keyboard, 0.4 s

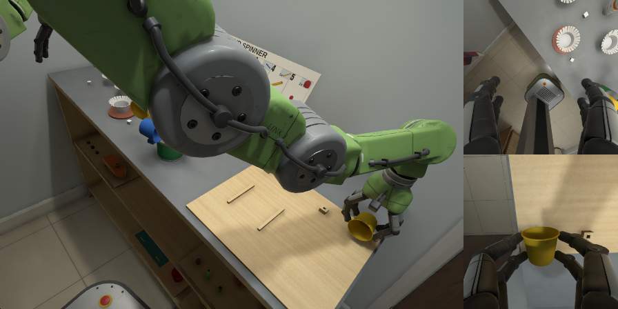R 392 508 403, 0 100 -1, -70 0 72, 54, tips 18 -35 147, 18 35 146, -18 30 147, -18 -29 147. L -426 334 770, 0 100 0, 100 0 8, 126, tips 18 74 147, 18 -74 147, -18 -74 147, -18 74 147. Base. Camera 568, 8 63 77, 99 -12 0

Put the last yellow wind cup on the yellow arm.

R> r5 x7 thumb 0 3 0 index 0 -4 0
